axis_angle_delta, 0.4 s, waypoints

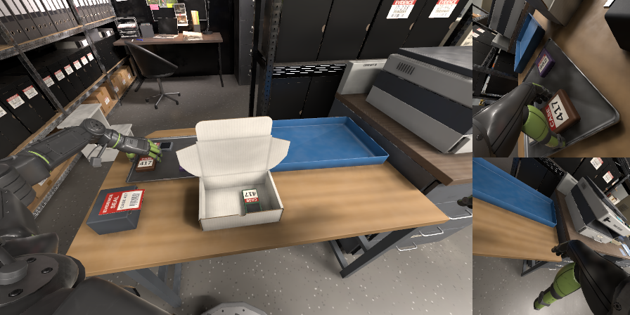R 404 -358 222, 0 0 -100, 100 0 0, 96, tips 15 -12 123, 21 106 124, 4 106 125, -13 107 122, -28 104 102. L 479 567 25, 27 16 -95, -49 87 1, 87, tips 12 6 124, 21 -96 126, 4 -96 125, -12 -96 122, -28 -97 106. Base. Head 20 43. Camera 96 26 549, 69 25 -68, 34 -94 0

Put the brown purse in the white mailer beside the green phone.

right position: 0.1 0.1 0.0; rotation: -0.81 0.58 0.03 0.1
left position: -0.1 0.1 0.0; rotation: -0.94 -0.01 -0.33 0.9; gripper: 6.4; thumb: 0.3 -1.6 0.1; index: 0.0 1.0 0.0; middle: 0.0 1.2 0.0; ring: 0.0 1.1 0.0; little: 0.0 1.1 0.3
base: 0.0 0.0 0.0
head: -0.1 0.0
